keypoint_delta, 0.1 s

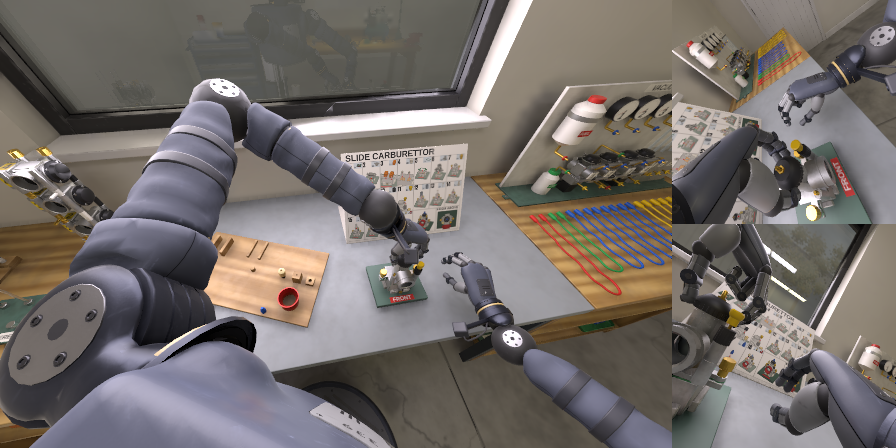R 317 559 331, -16 70 70, 5 -70 71, 23, tips 15 28 124, 24 66 125, 6 66 126, -10 40 66, -21 39 60. L 180 491 323, -1 100 0, -94 -1 -34, 42, tips 15 -17 125, 23 -74 125, 6 -74 125, -10 -43 56, -22 -42 51. Base. Head 32 48. Camera 632, 0 74 67, 100 0 0

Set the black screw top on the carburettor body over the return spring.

R500500500t499500500i500501500m499500500r500500500l500500500 L500501501510500475491500526t501503500i500497500m500497500r500500500l501501500
